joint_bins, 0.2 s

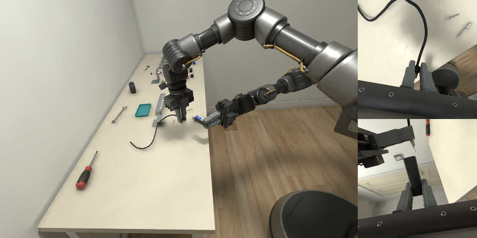R joints 57 -14 -83 67 -2 2 -35, 490 364 125, 15 99 0, 0 0 -100, 19. L joints 115 -6 127 81 60 30 9, 594 405 122, 0 0 -100, -11 -99 0, 11. Torso joints 651. Camera 49 812 606, 66 -48 -58, -65 -75 -13

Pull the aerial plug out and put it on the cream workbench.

128 128 128 128 128 128 128 0 119 135 116 134 133 115 87 0 128
